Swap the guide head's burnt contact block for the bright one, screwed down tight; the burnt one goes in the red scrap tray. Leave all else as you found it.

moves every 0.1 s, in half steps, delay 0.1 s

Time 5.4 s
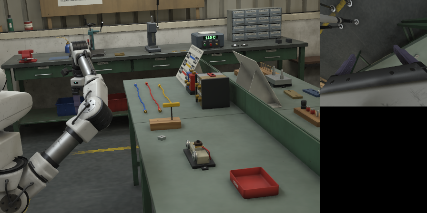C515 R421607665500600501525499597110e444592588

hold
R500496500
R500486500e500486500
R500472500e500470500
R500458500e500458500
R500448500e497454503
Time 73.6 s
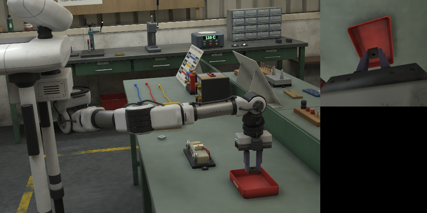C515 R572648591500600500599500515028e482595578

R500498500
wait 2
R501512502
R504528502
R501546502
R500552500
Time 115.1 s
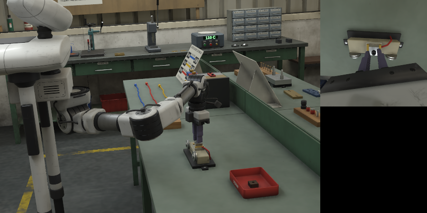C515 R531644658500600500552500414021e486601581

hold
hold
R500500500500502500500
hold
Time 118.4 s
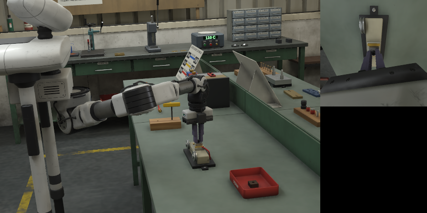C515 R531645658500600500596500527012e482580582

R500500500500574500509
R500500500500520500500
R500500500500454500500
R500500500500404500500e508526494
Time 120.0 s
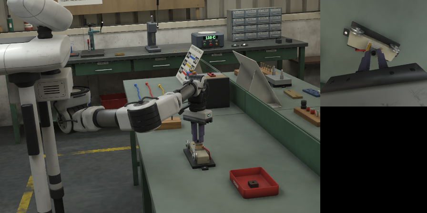C515 R531644658500600500421500561021e485594581

R500500500501374502500
R501500502502374499500e503518500
R498500501502374499500
R500500500500374500500e503516500
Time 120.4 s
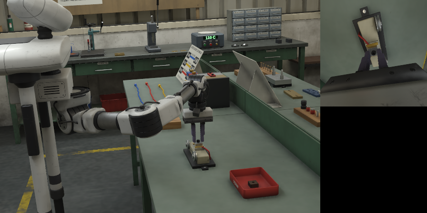C515 R531644658500600500403500477021e485598581

R500500500500374500500
R500500500500374500500e503514500
R500500500501374502500
R500500500501374502500e500488503
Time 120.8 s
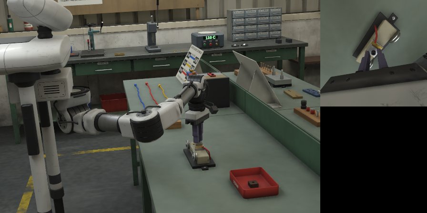C515 R531644658500600500447500415021e486602581

R500502500500374500500e495478497
R500498500502374499500e497484500
R500498500503374500500
R500500500501384502486e502518499
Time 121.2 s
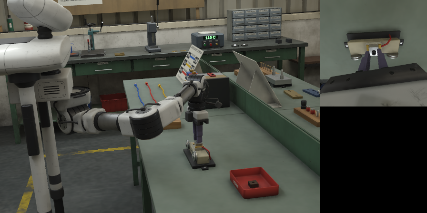C515 R531644658500600500542500409021e486599581

R500500500500426500500
hold
hold
hold
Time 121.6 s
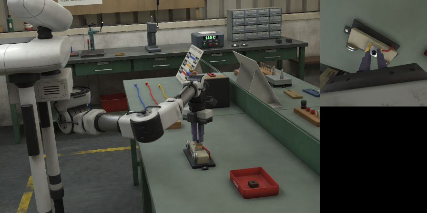C515 R531644658500600500577500436013e486602581

hold
hold
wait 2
R500502500500550500500
R500502500500598500500e498484501
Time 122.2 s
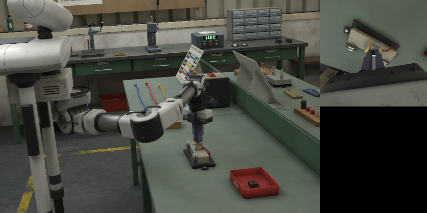C515 R531644658500600500575500434011e486602581

R500502500500624500500
R498502501498626501500e497480500
R498502501497626500500
R498502501497626500500e497480500
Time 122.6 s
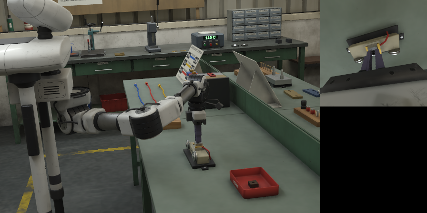C515 R531644658500600500499500400011e486599581

R500502500500626500500
R500502500500626500500e496474501
R500502500500626500500
R498502501497626500500e496474501
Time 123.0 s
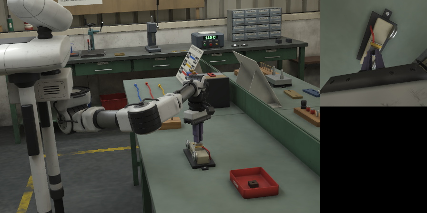C515 R531644658500600500430500429011e485595581

R498502501498626501500
R500502500498626501500e494472502
R500502500500626500500
R500502500500626500500e494468505
